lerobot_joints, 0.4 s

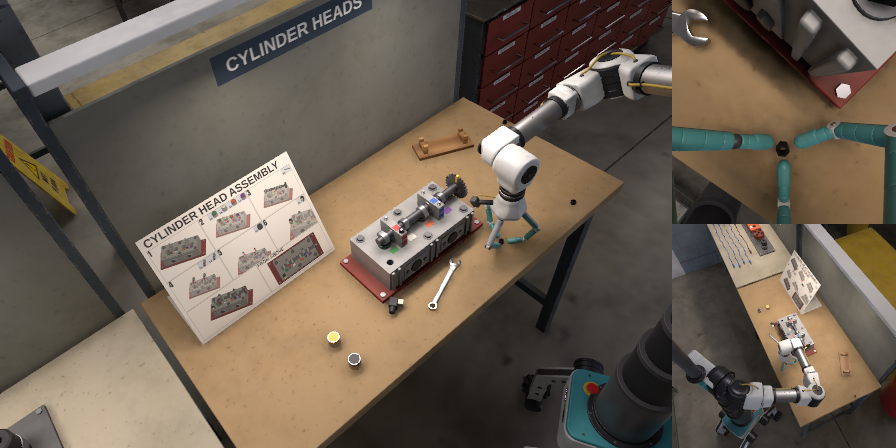R joints 58 47 -80 103 -115 81 -17, 430 -157 820, 0 0 -100, -29 -96 0, 26, tips 0 -19 167, 17 10 167, -17 9 168. Torso joints 440. Base. Camera 398 783 1952, 32 -58 -75, -92 -38 -10
{"j1.pos": 57.7, "j2.pos": 47.4, "j3.pos": -80.2, "j4.pos": 103.5, "j5.pos": -114.8, "j6.pos": 81.1, "j7.pos": -16.7, "grip.pos": 15, "thumb_x.pos": 0.0, "thumb_y.pos": -18.9, "thumb_z.pos": 167.4, "index_x.pos": 16.9, "index_y.pos": 9.8, "index_z.pos": 167.3, "middle_x.pos": -16.8, "middle_y.pos": 9.5, "middle_z.pos": 167.5, "t1.pos": 440.4, "forward.pos": 0.0, "left.pos": 0.0, "turn_left.pos": 0.0}

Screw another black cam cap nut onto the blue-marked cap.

{"j1.pos": 57.7, "j2.pos": 47.4, "j3.pos": -80.2, "j4.pos": 103.6, "j5.pos": -114.8, "j6.pos": 81.1, "j7.pos": -16.7, "grip.pos": 8, "thumb_x.pos": 0.0, "thumb_y.pos": -12.5, "thumb_z.pos": 167.4, "index_x.pos": 12.9, "index_y.pos": 7.8, "index_z.pos": 167.3, "middle_x.pos": -12.8, "middle_y.pos": 7.5, "middle_z.pos": 167.5, "t1.pos": 440.4, "forward.pos": 0.0, "left.pos": -0.1, "turn_left.pos": 0.0}
